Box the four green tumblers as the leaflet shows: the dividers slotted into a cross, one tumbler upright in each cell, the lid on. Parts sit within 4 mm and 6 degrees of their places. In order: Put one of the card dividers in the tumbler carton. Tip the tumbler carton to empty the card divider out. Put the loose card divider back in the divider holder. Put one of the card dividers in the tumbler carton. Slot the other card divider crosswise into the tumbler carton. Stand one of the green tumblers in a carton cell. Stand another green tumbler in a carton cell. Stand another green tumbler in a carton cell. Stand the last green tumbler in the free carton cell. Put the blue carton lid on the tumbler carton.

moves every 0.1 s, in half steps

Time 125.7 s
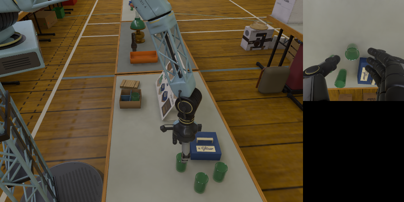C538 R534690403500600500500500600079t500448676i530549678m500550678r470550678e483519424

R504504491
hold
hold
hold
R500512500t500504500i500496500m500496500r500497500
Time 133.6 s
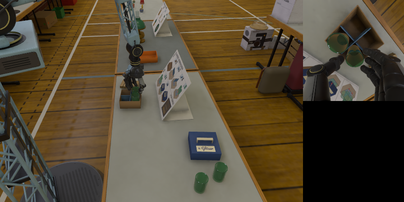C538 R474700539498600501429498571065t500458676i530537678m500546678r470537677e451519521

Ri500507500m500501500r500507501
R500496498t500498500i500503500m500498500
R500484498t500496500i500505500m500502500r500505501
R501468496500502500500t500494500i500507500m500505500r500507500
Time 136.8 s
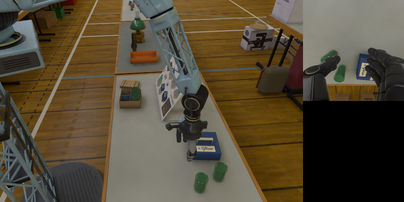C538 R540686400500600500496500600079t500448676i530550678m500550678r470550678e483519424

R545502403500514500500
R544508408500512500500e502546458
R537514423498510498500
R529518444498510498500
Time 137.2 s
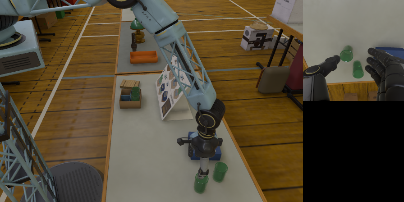C538 R549688381499600500505500600079t500448676i530550678m500550678r470550678e484529414

R517516463
R510510479498504498500
R503506493
hold
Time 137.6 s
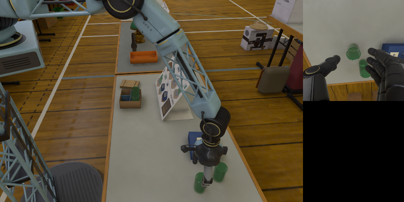C538 R552690376500600500509500600079t500448676i530550678m500550678r470550678e484534411

R500500500500500500500
hold
hold
R500510500t500502500i500498500m500498500r500498500
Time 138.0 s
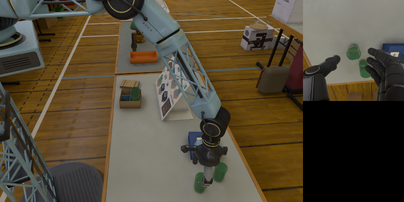C538 R552691376500600500509500600079t500448676i530550678m500550678r470550678e484534411

R500524498t500505500i500495500m500495500r500495500
R498542498t500509500i500491500m500492500r500491500
R500548500t500511500i500489500m500489500r500489500
R500540500t500512500i500488500m500488500r500488500
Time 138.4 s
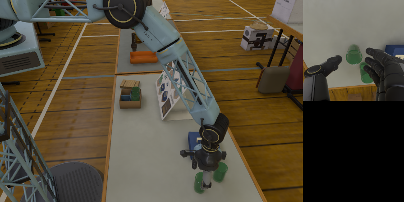C538 R552698375500600500509500600065t500455676i530542678m500543678r470542678e485541410

R500524500t500512500i500488500m500488500r500488500
R498510500t500512500i500488500m500488500r500488500
Rt500501500i500501500m500500499r500501500
R500500500t500503499i500502500m500498499r500502500
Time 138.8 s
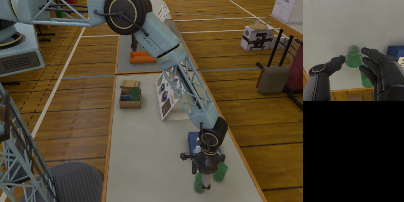C538 R552701375500600500509500600048t500464677i530530678m500536679r470530678e485544409

R500502500t500507497i500501499m500495498r500501499
Rt500509497i500497499m500493499r500497499
Rt500511497i500494499m500490498r500494499
R500498500m500489498
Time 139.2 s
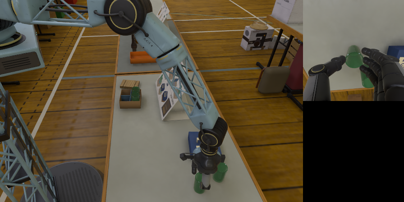C538 R552702375500600500509500600047t500466675i530530677m500537678r470530677e485544409

R500486500
R497472504i500497500m500487498r500497500
R485460524500494500500t500509498
R469458547500488500500t500510498e499432528
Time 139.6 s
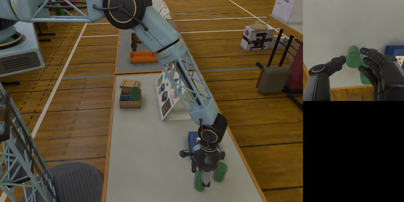C538 R550697377500600500508500600047t500467675i530526677m500537679r470526677e485538410

R456466571500486500500e498428542
R445478585500486502500
R440486593500484502500t500510498i500498499m500484497r500499500
R440486591500484502500
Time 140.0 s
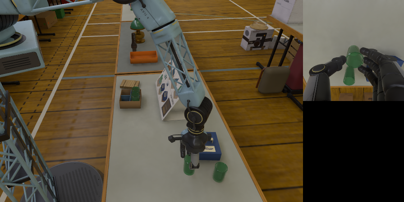C538 R540692394501600500497501600047t500468675i530526677m500538679r470526677e484524419

R440486591502486502500
R442486591502486502500
R441486589500484502500e493460550
R440486591500484500500e492462553
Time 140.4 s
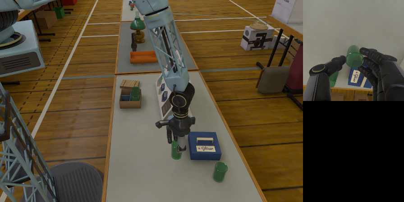C538 R529689411500600500487500599047t500467675i530525677m500537679r470525677e482514429

R440486591502486500500e490462551
R440486591502486502500e490468553
R442486591500484502500
R440488591500484502500
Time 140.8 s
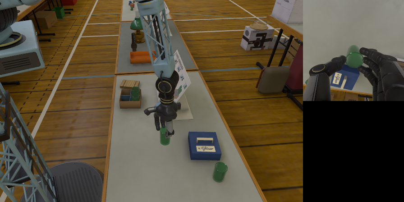C538 R516686430500600500476500597047t500467676i530525677m500537679r470525677e480507440

R440486591500486500500
R441486589500486500500
R442486591502486502500
R442486593502484502500
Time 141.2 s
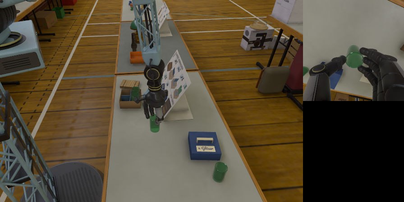C538 R502683452500600500464500593047t500467676i530525677m500537679r470525677e477501453

R440486591500484502500
R441486589500486500500
R440486591500486500500
R440488591500484502500
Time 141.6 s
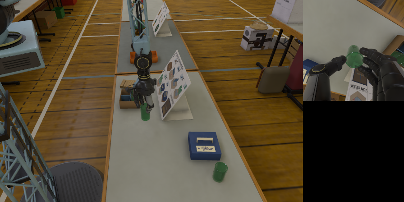C538 R489681471500600500454500589047t500467676i530525677m500537679r470525677e472497469

R440486591500484502500
R440486591502486500500
R440486591502486500500
R441488589500484502500
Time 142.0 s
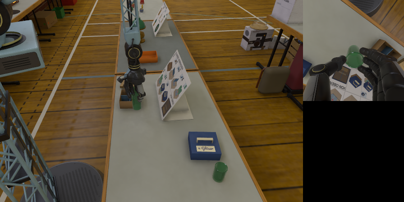C538 R478678489500600500446500584047t500467676i530525677m500537679r470525677e464494485

R440486591500484502500
R440486591500486500500
R444490583500486500500
R449496578500488500500
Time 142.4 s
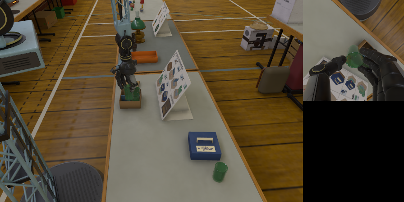C538 R464675510500600500435500576047t500467676i530525677m500537679r470525677e452491502

R457502565500490500500
R466508551500490500500
R478508532i500500501m500484496
R488506520502496500500
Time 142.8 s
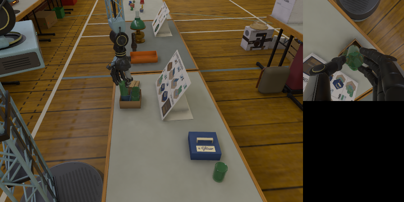C538 R457677521500600500431500572047t500467676i530525677m500537679r470525677e445493513

R496502509
hold
hold
R502510500502500502500
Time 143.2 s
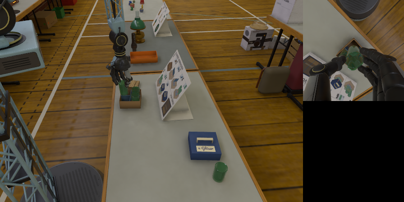C538 R456677523500600500430499571047t500467676i530526678m500537679r470525677e445493513

R506524501501498504500
R506548499501498504500
R500566500
R498572500
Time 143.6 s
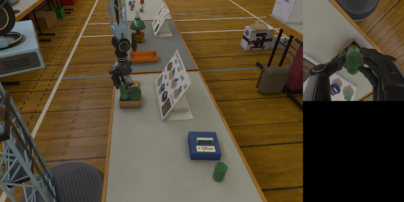C538 R457685523497600501429497571047t500467676i530526678m500537679r470525677e451502513

R500566500
R500552500
R500538500
R498524500
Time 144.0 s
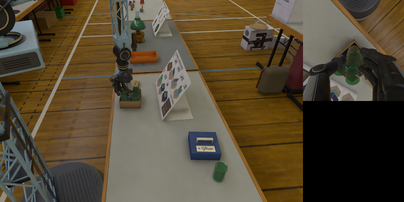C538 R457699523497600501429497571047t500467676i530526678m500537679r470525677e455514515

R498514498
hold
R500500500
R500500500
hold
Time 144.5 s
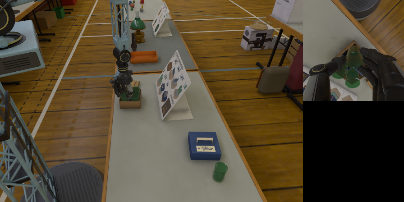C538 R457701523497600501429497571047t500467676i530526678m500537679r470525677e455516515

Rt500507498i500499499m500488497
R500498500t500502500i500499500m500496500
Rt500499500i500501500m500501500
R500496500r500501500
R500496500t500499500i500502500m500501500r500502500
Ri500502500
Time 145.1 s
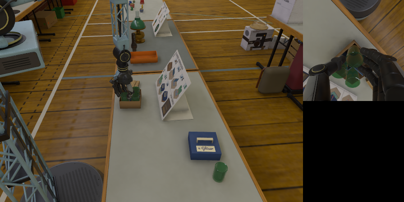C538 R457700523497600501429497571050t500465676i530526678m500539679r470525677e455515515

R500498500t500497500i500504500m500503500r500504500
Rt500493499i500509500m500506499r500509500
Rt500489500i500514501m500509499r500514501
Ri500513500r500514501
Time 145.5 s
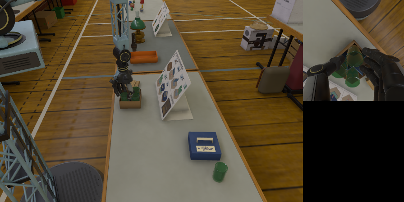C538 R457700523497600501429497571058t500462676i530532678m500543679r470531677e455515515

Ri500509500m500503499
Rm500499500
R500498500t500498500i500502500m500499500r500503500
R500486500t500495500i500505500m500503500r500505500
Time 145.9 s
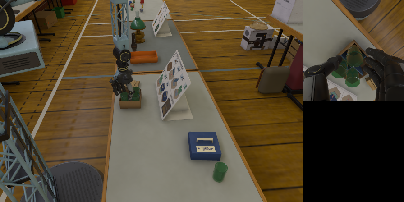C538 R457700523497600501429497571069t500454676i530543678m500547678r470543678e455515515

R503470496t500494500i500506500m500505500r500507500
R515454483500506500500m500503500
R529446463500512500500
R552462441500512500500
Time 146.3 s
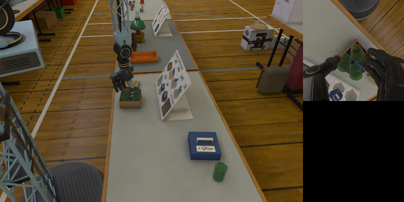C538 R460691519498600501432497574078t500449676i530549678m500550678r470549678e456507510

R567486423500512500500i500501500
R575500416500512500500
R575502416500512500500
R573500416498512500500
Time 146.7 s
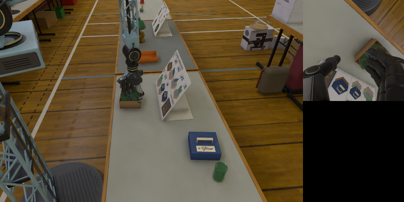C538 R475689502498600502439497579078t500449676i530549678m500550678r470550678e466505493

R574500418498512500500
R576500419500512500500
R573500416500512500500
R573500416500512498500e527508430
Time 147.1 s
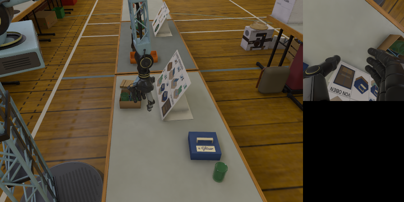C538 R491689484498600501446498584078t500449676i530549678m500550678r470550678e474506476

R572500420500512498500
R574500420500512498500
R575498416498512500500
R575500416498512500500
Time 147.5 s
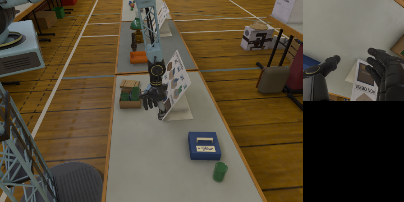C538 R506689467498600501454498589078t500449676i530549678m500550678r470550678e478508462

R574500418500512498500
R574500418500512498500
R575498416500512498500e512518449
R572500418498512500500e511522453
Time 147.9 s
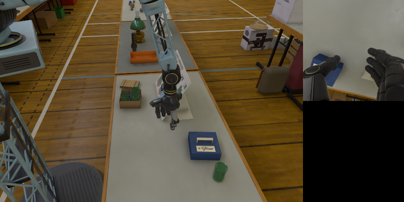C538 R522689449499600501462498592078t500449676i530549678m500550678r470550678e482512448

R572500420498512500500e512526449
R573500416498512498500e512530449
R575500416500512498500e510532449
R572500420500512498500e509536453
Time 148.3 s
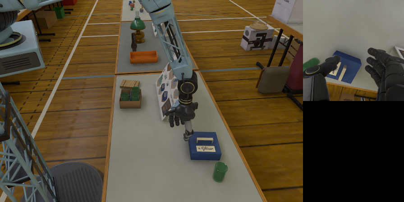C538 R538690431499600501470499596078t500449676i530549678m500550678r470550678e484518437

R574498418500512498500
R572500418498512500500
R573500416498512500500
R572500418498512498500
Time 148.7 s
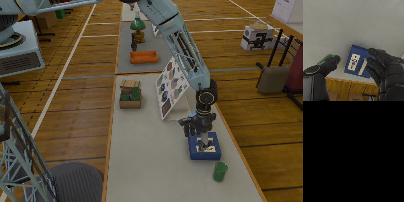C538 R554689414499600500479499598078t500449676i530549678m500550678r470550678e486528428

R572500418500512498500
R570502421500510498500
R565502427498510498500
R556504441498508498500
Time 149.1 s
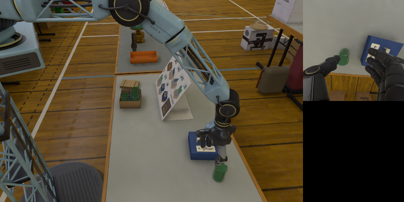C538 R567690399499600501486499599078t500449676i530549678m500550678r470550678e486542418

R543504453498506498500e501560484
R528504469498506498500
R518502481
R506502491
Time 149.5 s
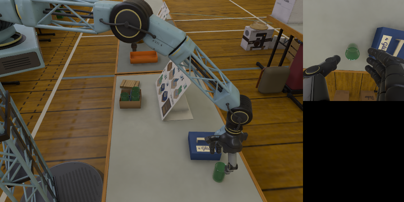C538 R575690389500600500491500600078t500449676i530549678m500550678r470550678e486552415

hold
hold
hold
hold
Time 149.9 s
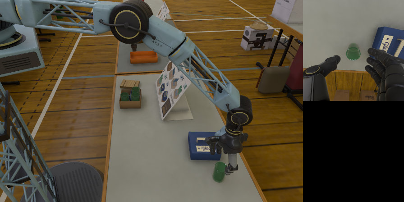C538 R576691389500600500491500600078t500449676i530549678m500550678r470550678e486552415

R500512498t500502500i500498500m500498500r500498500
R500526498t500505500i500495500m500495500r500495500
R500542498502502500500t500509500i500491500m500491500r500491500
R500548498t500511500i500489500m500489500r500489500
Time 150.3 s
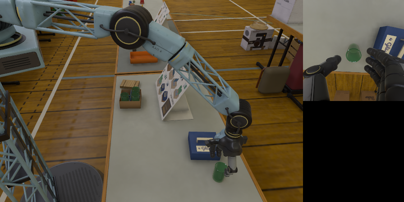C538 R576695389500600500492500600071t500452676i530545678m500546678r470546678e486558414

R498542500t500512500i500488500m500488500r500488500
R500526502t500512500i500488500m500488500r500488500
R500512502t500512500i500488500m500488500r500488500
Rt500501500i500501500m500500499r500501500
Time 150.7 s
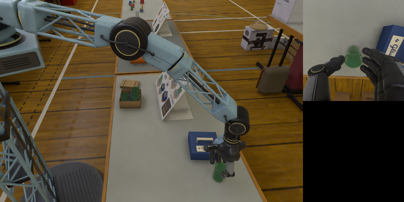C538 R576702389500600500492500600049t500463676i530531678m500536679r470531678e485565414

Rt500503499i500502500m500498499r500502500
Rt500507497i500501499m500495498r500501499
Rt500510497i500497499m500493499r500497499
Rt500511497i500495499m500490499r500494499
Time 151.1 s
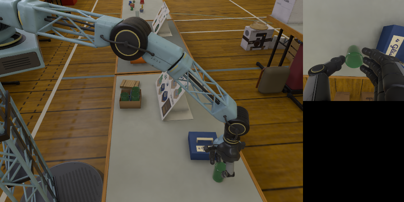C538 R576702389500600501492499600049t500465675i530532677m500537678r470532678e485565414

R500498500
R500486500i500497499m500488498
R500468500i500497500m500487498r500498500
R500438500498496500500t500509498m500486497
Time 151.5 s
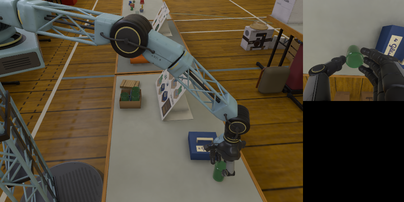C538 R576699389500600501492500600048t500467675i530528677m500538679r470527677e485561414

R495416505500492500500r500498499
R483410523500488500500e505388527
R468420543500488502500
R449448566500488502500
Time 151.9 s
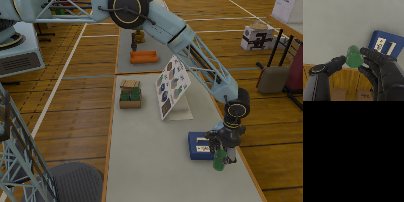C538 R572682393501600500484500599048t500467675i530526677m500538679r470525676e486539419

R437476578500488502500
R429496584500488502500
R432498589502490502500
R430496589502490502500
